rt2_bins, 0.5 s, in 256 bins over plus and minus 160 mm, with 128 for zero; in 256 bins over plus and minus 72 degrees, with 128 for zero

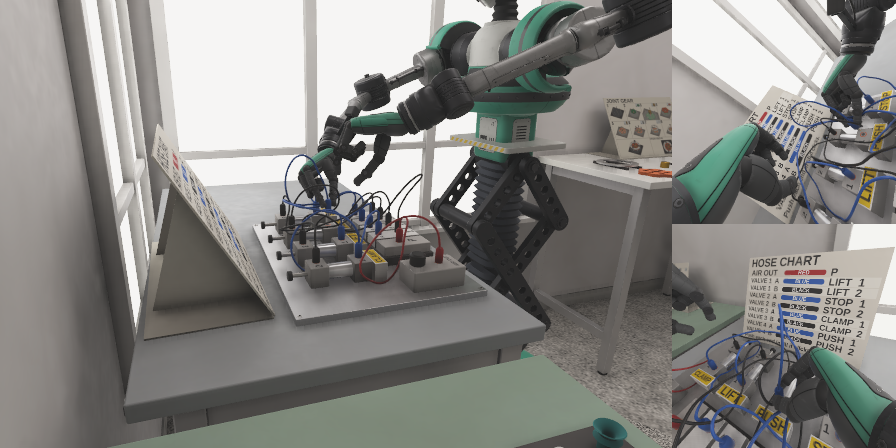R 559 193 103, -11 64 -76, 98 18 1, 3, tips 15 34 125, 16 57 127, 6 45 63, -11 43 56, -22 42 51. L 560 344 195, 41 -8 -91, -71 59 -37, 14, tips 15 -26 124, 15 -68 125, 7 -43 74, -10 -40 66, -22 -39 60. Base. Camera 825 1113 365, -28 -91 -31, -95 30 0

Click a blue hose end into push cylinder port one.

0 129 128 125 129 128 128 255 128 128 128 128 128 128 128 128 128 128 128 128 128 128 128 128 128 128 128 128 128 218 128 128 128 128 128 128 128 128 128 128 128 128 128 128 128 128 128 128
